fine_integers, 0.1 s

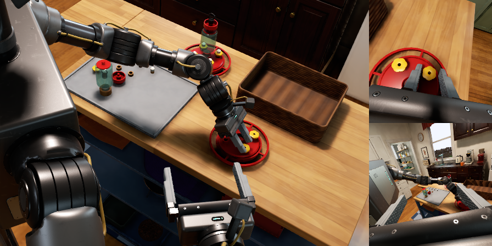R 301 -305 1377, 30 95 -7, 95 -30 -1, 110. L 659 -6 946, 37 -52 -77, -81 -59 0, 38. Camera 40 -660 1985, 34 57 -74, 89 -44 7
30055,-30501,137682,-14950,-10819,-13840,11000,65882,-605,94643,24006,-12247,8664,3755

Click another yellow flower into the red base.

30078,-30466,137664,-14952,-10821,-13833,11000,64726,3089,96838,24042,-12192,8676,3755
